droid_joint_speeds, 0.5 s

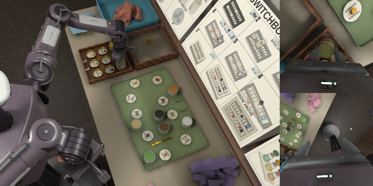R joints 170 23 -120 114 -68 68 -157, 334 -80 491, 0 0 -100, -48 -88 0, 110. L joints 63 95 -93 81 -61 6 60, 301 627 58, 0 0 -100, -29 -96 0, 51. Torso joints 794. Base. Camera 503 -262 1327, -5 48 -87, 99 12 1

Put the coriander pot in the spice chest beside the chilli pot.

[0.00, 0.00, 0.00, 0.00, 0.00, 0.00, 0.00, 0.00, -0.03, -0.04, -0.03, -0.04, 0.05, 0.02, 0.00, 0.63, 0.000, 0.000, 0.000, 0.000]
